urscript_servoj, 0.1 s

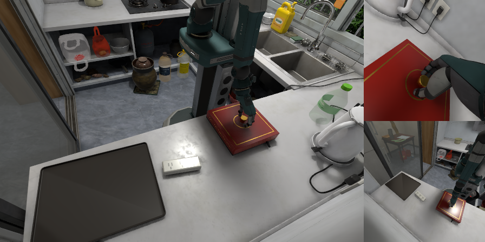R joints -89 42 128 -23 7, 47 458 836, -7 -6 -100, 11 99 -7, 44, tips 15 17 124, 21 76 125, 4 76 125. Torso joints 680. Base. Camera 613 839 1494, -33 -57 -76, -89 45 5
servoj([-1.5584, 0.7296, 2.2269, -0.3944, 0.1172])
rq_move(138)
set_thumb([0.015, 0.017, 0.124])
set_index([0.021, 0.076, 0.125])
set_middle([0.004, 0.076, 0.125])
set_torso([0.680])
set_base([0.000, 0.000, 0.0000])

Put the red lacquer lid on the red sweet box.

servoj([-1.5588, 0.7089, 2.2337, -0.3799, 0.1177])
rq_move(137)
set_thumb([0.015, 0.017, 0.125])
set_middle([0.004, 0.078, 0.126])
